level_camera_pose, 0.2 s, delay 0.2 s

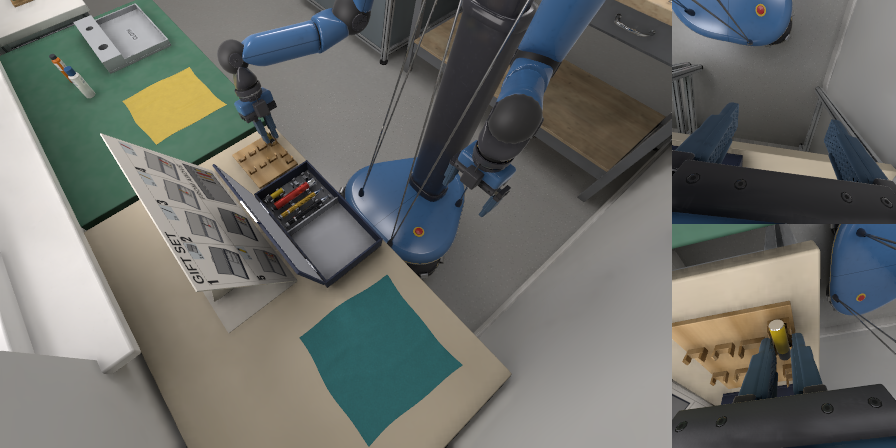R -214 719 653, 22 93 -28, 78 0 62, 20. L 272 613 378, 0 100 0, 63 0 -78, 94. Base. Camera 754, -3 89 45, 100 3 0
R446680413522593472578500562020 L568653344500600500563500422094 B500500500

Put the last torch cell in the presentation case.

R446680413523593472578500562000
